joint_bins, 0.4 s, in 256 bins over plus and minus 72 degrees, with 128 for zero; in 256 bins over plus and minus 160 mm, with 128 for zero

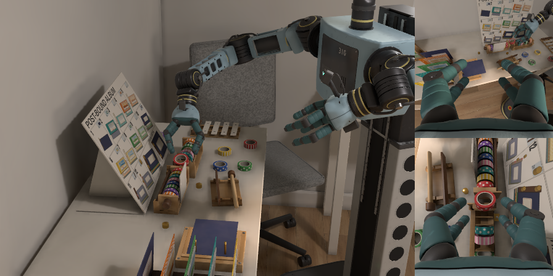R joints 61 50 -72 94 -89 50 -120, 549 -114 87, 26 59 -76, 91 -42 -1, 57, tips 19 -37 131, 19 36 131, -19 36 131, -19 -36 131. L joints 62 126 -59 132 149 -39 38, 401 329 317, 65 -54 -53, -64 -77 0, 56, tips 19 36 131, 19 -36 131, -19 -36 131, -19 36 131. Torso joints 683. Base. Camera 942 1350 814, -28 -87 -42, -95 31 0

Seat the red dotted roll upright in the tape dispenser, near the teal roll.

140 106 120 110 120 149 139 131 128 128 128 128 128 128 128 128 128 128 128 128 128 128 128 128 128 128 128 130 128 128 128 128 128 128 128 128 128 128 128 128 128 128 128 128
